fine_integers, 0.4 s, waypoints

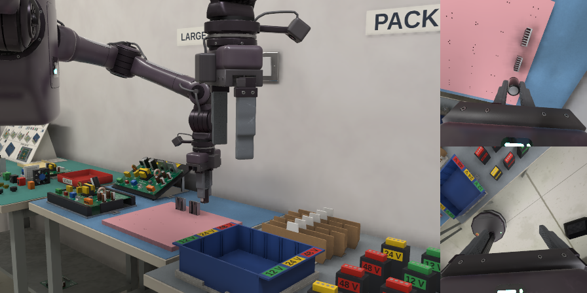R 389 -425 321, 0 0 -100, 0 -100 0, 110. L 500 254 73, 1 0 -100, 72 70 1, 24. Base. Camera 230 -999 409, 24 96 -16, 97 -24 0
38933,-42508,32148,-31400,-2,37,11000,50048,25391,7296,12220,28827,83,2359,0,0,0

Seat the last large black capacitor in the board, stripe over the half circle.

38873,-42366,32213,-31412,-1,10,11000,39232,36445,8287,12224,28862,35,1770,-8,-5,-3
